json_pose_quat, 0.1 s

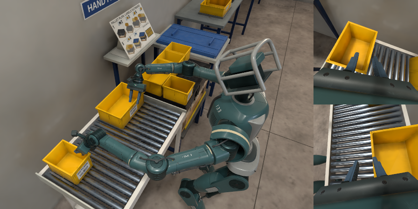R 623 -38 966, -1 57 -82, 100 0 -1, 41. L 733 379 977, 67 2 -74, 2 -100 -1, 41. Base. Camera 147 826 1923, 25 -66 -71, -93 -36 1
{"right": {"position": [0.623, -0.038, 0.966], "rotation": [0.215, -0.676, -0.673, -0.207], "gripper": 0.041}, "left": {"position": [0.733, 0.379, 0.977], "rotation": [0.006, -0.932, -0.007, -0.361], "gripper": 0.041}, "base": [0.000, 0.000, 0.000]}

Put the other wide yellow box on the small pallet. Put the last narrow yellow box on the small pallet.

{"right": {"position": [0.623, -0.038, 0.967]}, "left": {"position": [0.733, 0.379, 0.978], "rotation": [0.006, -0.932, -0.007, -0.362]}, "base": [0.009, 0.024, -0.045]}
